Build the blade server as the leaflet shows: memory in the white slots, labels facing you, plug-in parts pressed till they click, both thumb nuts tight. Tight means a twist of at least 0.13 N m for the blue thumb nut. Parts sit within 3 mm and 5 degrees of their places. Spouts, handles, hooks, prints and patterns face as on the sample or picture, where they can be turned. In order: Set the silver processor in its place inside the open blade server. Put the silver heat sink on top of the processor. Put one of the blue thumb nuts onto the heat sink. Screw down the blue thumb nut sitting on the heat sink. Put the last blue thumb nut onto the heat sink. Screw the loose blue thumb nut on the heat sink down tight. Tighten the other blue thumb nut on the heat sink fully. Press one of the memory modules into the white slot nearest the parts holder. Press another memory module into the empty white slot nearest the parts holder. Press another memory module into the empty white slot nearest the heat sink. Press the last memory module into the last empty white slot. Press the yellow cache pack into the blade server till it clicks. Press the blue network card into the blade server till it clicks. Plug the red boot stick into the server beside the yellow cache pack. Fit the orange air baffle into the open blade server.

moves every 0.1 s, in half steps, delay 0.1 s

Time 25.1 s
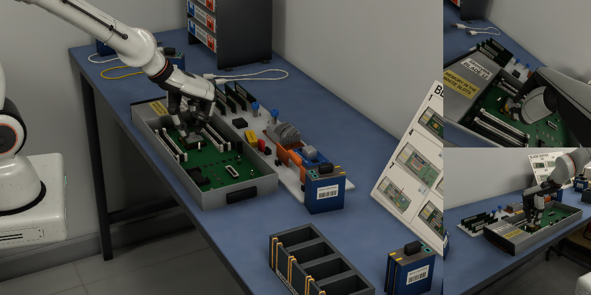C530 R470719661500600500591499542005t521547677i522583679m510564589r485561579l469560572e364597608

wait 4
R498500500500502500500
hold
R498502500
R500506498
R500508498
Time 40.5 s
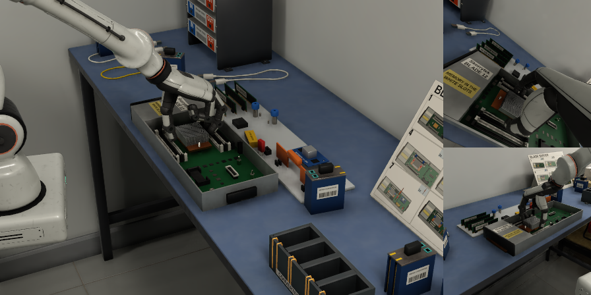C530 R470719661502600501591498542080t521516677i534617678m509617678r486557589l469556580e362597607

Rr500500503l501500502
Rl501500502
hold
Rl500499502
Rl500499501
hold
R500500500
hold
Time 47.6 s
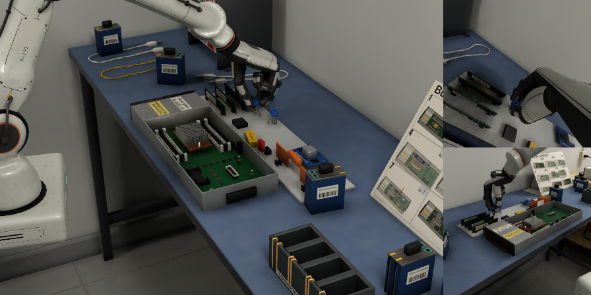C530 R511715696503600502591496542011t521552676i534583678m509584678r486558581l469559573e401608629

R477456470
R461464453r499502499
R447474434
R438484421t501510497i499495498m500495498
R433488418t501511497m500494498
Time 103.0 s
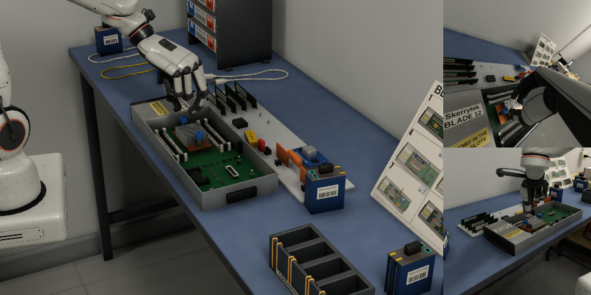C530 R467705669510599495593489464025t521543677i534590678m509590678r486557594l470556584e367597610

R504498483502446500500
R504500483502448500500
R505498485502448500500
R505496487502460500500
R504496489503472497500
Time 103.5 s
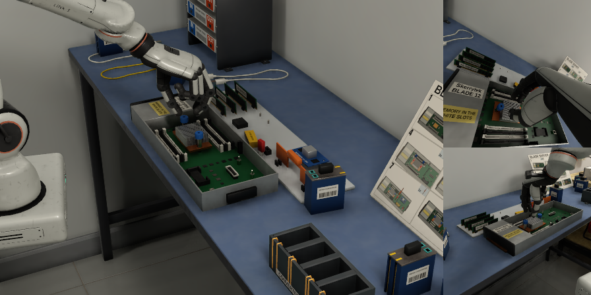C530 R468705665510599500598490517025t521543677i534590678m509590678r486557594l470556584e353599601

R502498491503478497500
R504498491502478500500
R504498491500480500500
R505498493500480500500
R505498493500482500500
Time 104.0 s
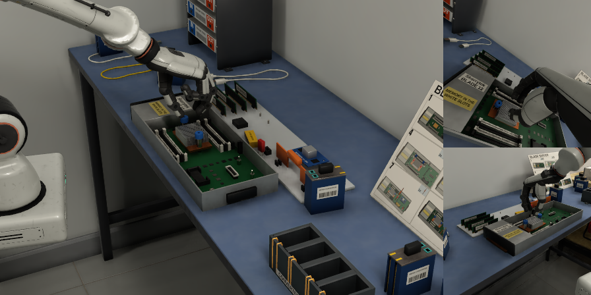C530 R468705663510599503592490538025t521543677i534590678m509590678r486557594l470556584e351599602

R504498491502482500500
R502500491502482500500
R503498493500482500500
R503500493500478500500
R502500491500474500500
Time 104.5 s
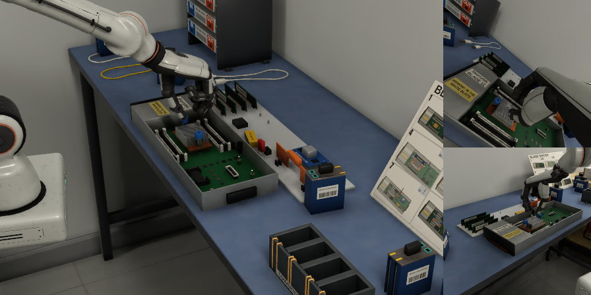C530 R469705661509599505585490552025t521543677i534590678m509590678r486557594l470556584e352599603

R502500491500474500500
R504498491500472500500
R506498489500466500500
R507500486500456502500
R507500486502450502500
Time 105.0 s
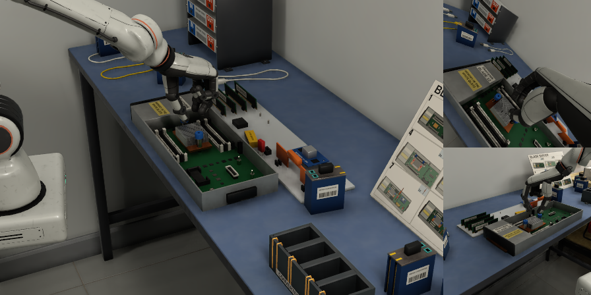C530 R470705660508599507568490573025t521543677i534590678m509590678r486557594l470556584e357598607

R507500484502446502500
R507500484500446502500
R509502484500446502500
R509502484500446502500
R507502484498446502500
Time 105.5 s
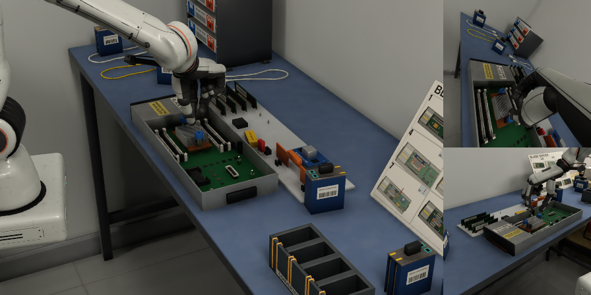C530 R472705656504599511525489596025t521543677i534590678m509590678r486557594l470556584e375598609

R505502485498446502500
R505502485498446502500
R507502484498446502500
R507502484498446502500
R505508487498450502500
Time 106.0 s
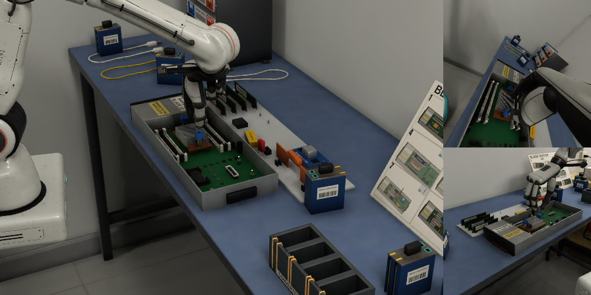C530 R474705652498599511475489596025t521543677i534590678m509590678r486557594l470556584e394602610

R504516489498460502500
R502524491497470503500
R498530492497480503500
R497528497498490500500
R498520498
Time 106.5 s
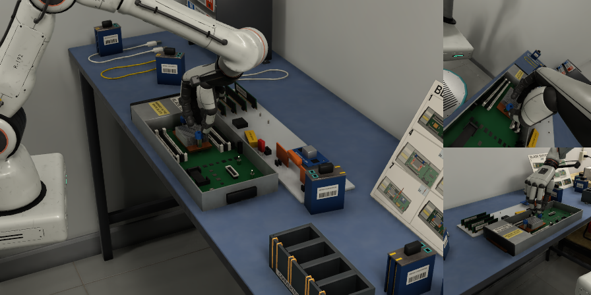C530 R475709650493599509445489583025t521543677i534590678m509590678r486557594l470556584e408608612

R498510498
hold
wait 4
R498498498
hold
hold
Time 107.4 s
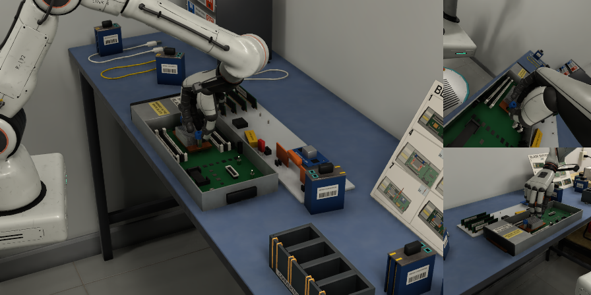C530 R475712650494599509444489582025t521543677i534590678m509590678r486557594l470556584e409609612

R496502499
R496506499
R496506499
R496506499
R498504498500498500500
hold
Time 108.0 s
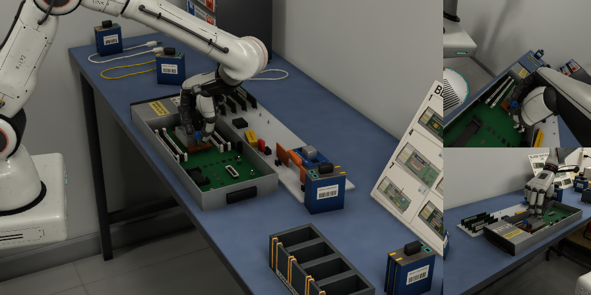C530 R475714650494599509444489582025t521543677i534590678m509590678r486557594l470556584e409609612

hold
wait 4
Rt500505500i500495500m500496500
R500498498
Rt500505500i500494500m500495500
Rt500505500i500494500m500495500
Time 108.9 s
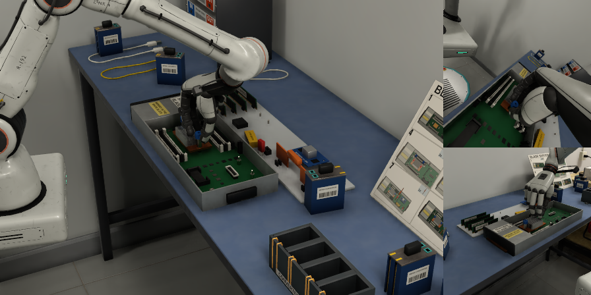C530 R475714649493599508443489582018t521547677i534586678m509587678r486557594l470556584e409609612

Rt500505500i500494500
Rt501500500i500494500m500495500
Rt500502499i499498499m500499500
Rt501514495i498493497m500495497r500500498l500500499
Rt503527491i497488495m499490495r500500496l500500496
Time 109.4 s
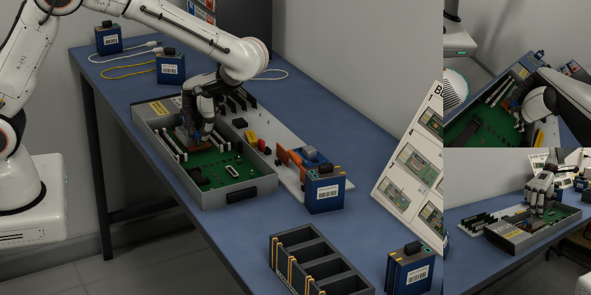C530 R475714650493599509443489582011t521549677i534581679m509582678r486557594l470556584e410609612

Rt504535486i496483493m499486493r500500496l501501496
Rt504533487r500500496l501501496
Rm499486493r500500496l501501496
R498498500502502502500r500500496
R498498500502510502500r500501496l500501497
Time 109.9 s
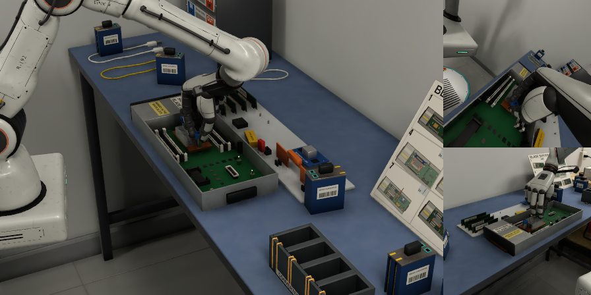C530 R475714649493599508443489582007t521553676i533581678m509581677r486557588l470557579e410609612

R498498500500522500500r500501496l500501497
R496498499500536498500
R496498499500546500500r499501497l500501497
R496498499502548500500
R496498501502550498500t507529489i497486495m500487494r499502498l500501498
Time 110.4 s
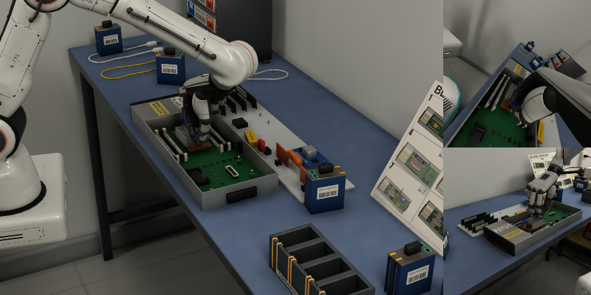C530 R474714649495599510465489593007t518553676i533580678m508581677r486558582l469558574e403606610

R496498501500550498500t507532487i497484494m499485493r500502498
R496498501500550498500t507529489i497486495m499487494
R496498501502548498500t508532487i497485494m499485493r500502499
R496498501502548498500
R498498500500550498500t509532487
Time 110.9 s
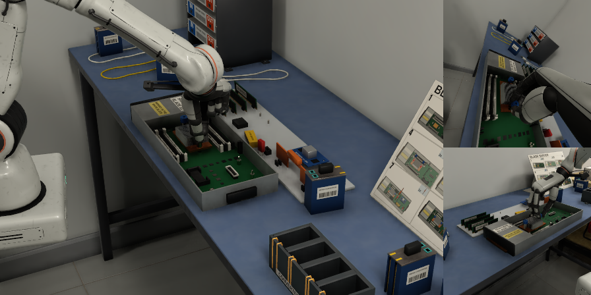C530 R474714649501599511514489598006t517553676i534579678m508582677r486561580l469559572e385600609

R496498501500550498500
R496498501500550498500
R496498501500550498500t510529489i497487495m499486493
R498498500500550498500t511532487i496486494m499484492
R498498500500548498500
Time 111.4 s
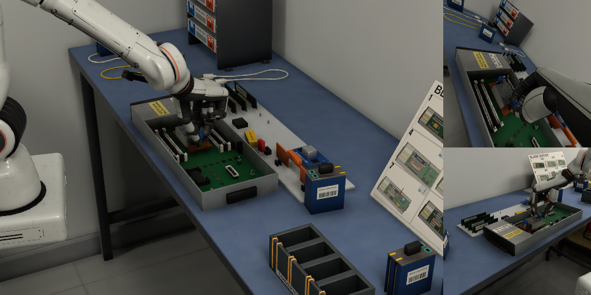C530 R474714650505599510553489584006t517553676i534578678m508582678r486561580l469559572e371598609

R498498500500548498500
R498498500498548498500t511526491i497488496m500487494r499501499
R498498500498538498500t511524492i498489496
R498498500500526498500r500500499
R500498500500520498500t512527490i497487495m500485493
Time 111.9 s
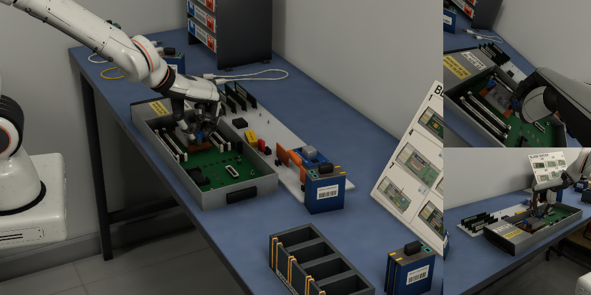C530 R473714650509599506584489553007t517553676i534579678m508583678r485562579l469559572e357598607

R500500498500522500500t512530488i496486494m500483492
R500498500500520500500t513532487i496485494
R500498500500516498500m499482491
R500498500500514498500t514532487m498482491
R498498500500514500500
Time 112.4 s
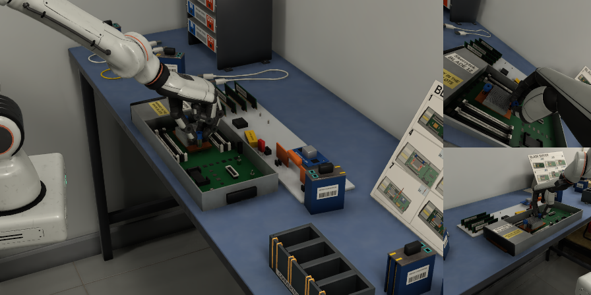C530 R473714650511599504591489540006t517553676i535578678m510583678r486561579l469559572e355598606

R500498500502512500500
hold
Rt516532487
hold
hold
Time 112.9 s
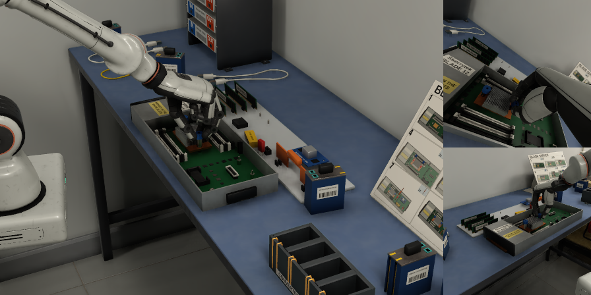C530 R473714650512599503594488533006t516553676i534577677m508583678r486561579l469559572e355598605

R500500500500500500500
Rt517533486
hold
hold
R500498498500498502500t515527490i496489495m499485492
R502498498500494502500t506510497i499496498m500494497
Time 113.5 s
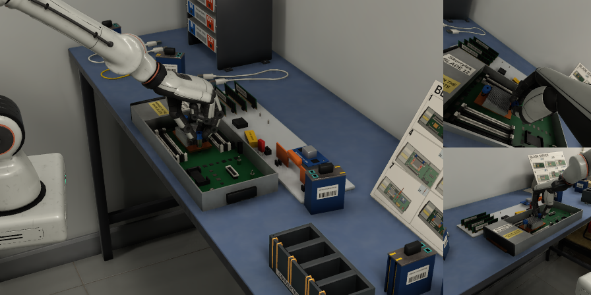C530 R473714650512599503593488534006t517553676i534578677m508583678r486561579l469559572e355598605

R502498498502490502500t500499500i501500500m501500500
R502498498502488500500t500499500i500501500m500501500
R502500498500486500500t500499500i500502500m500502500
R500500498500484500500t501499500i499502500m500502500
R502498498502480500500t501495500i500506500m500505500r500499501l500499501
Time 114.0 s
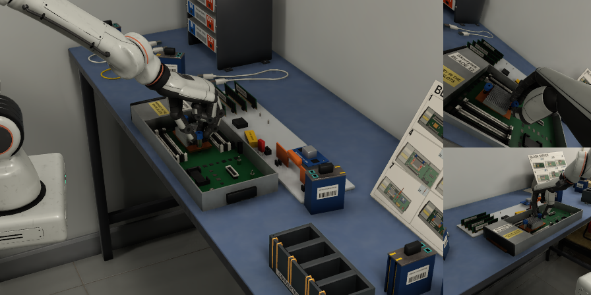C530 R473714650510599504589489545011t516550676i535580677m508585678r486561579l469559572e356598606

R502498498502476500500t504492500i500511500m500506500r500498506l501498505
R502500498500474500500t504493500i499510500m500504500r500498505l500498504
R502500498500478500500t503497500i499505500m501501500r500498509l501498508
R502498498502484500500i499500501r500500506l501499505
R500500498502490500500t501501501r500500505l501500504
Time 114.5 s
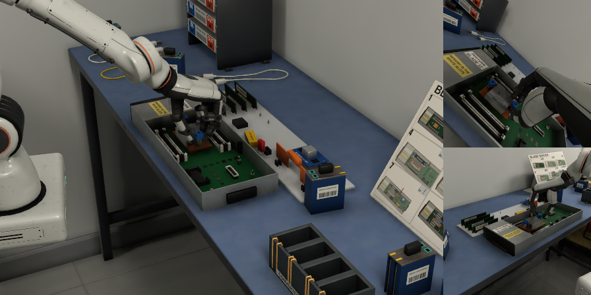C530 R474714650510599507577488563027t520543676i534591677m509591678r486558588l469556579e360598608

Rr500500503l500500502
Rt501500500l500500502
Rr500499502l500500502
Rr500499502l501500502
hold
Rl501499501
R500500498
hold
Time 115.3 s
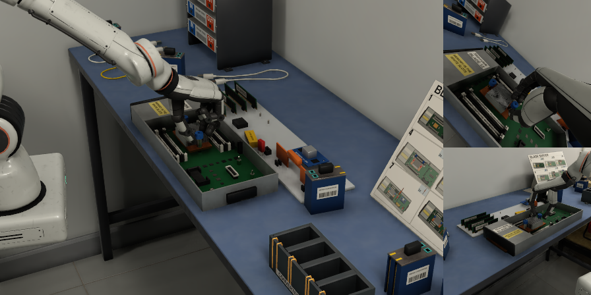C530 R474714650510599508575488565026t521543676i533590678m509590678r486557594l470555585e361598608

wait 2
R500488498
R500474498
R500468498
R500472500
R498484500
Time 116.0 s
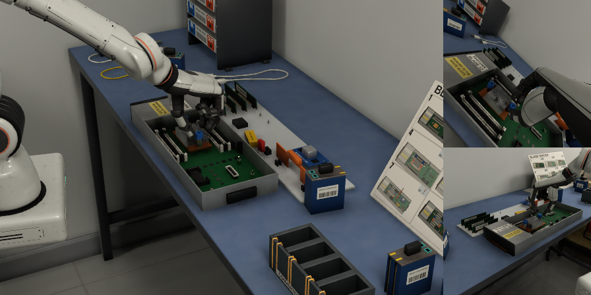C530 R474709650510599508575487565026t521543676i533590678m509590678r486557594l470555585e358598607

R498494500
hold
hold
Rt500499501i500503501m500499499
Rt500486503i499517503m499488491
Rt500466503i497537503m498474467
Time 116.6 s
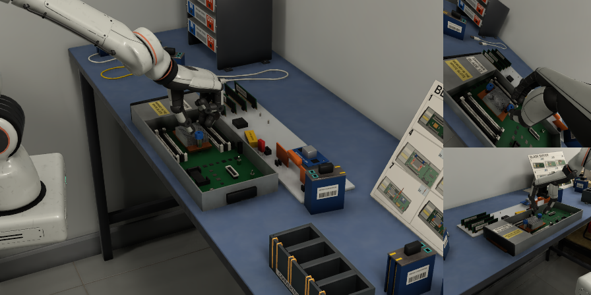C530 R474708650510599507575488565026t521542677i533590679m509590678r486557594l470555585e357598607

Rt501456500i493547498m499474445
Rt501458496i494539495m501487444
Rt500474496i491521495m501498470
Rt500488497m501499489
Rm500500495
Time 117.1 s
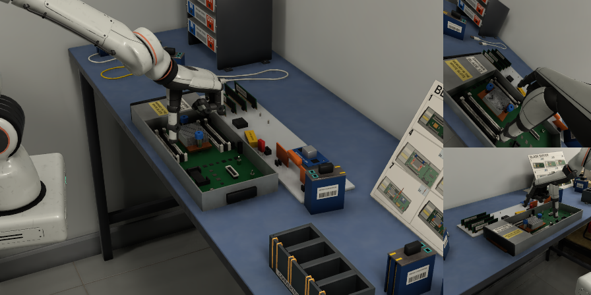C530 R474708650510599508575488565096t522488676i525648677m508561611r486557594l470555585e357598607

Rm500501495
R500496498t500506501i500495501
R500490500t499511501i500489501
R501486506500504502500t499511501i500491501
R505484513498510502500t500509502i500495501m500500499r500500499l500500499
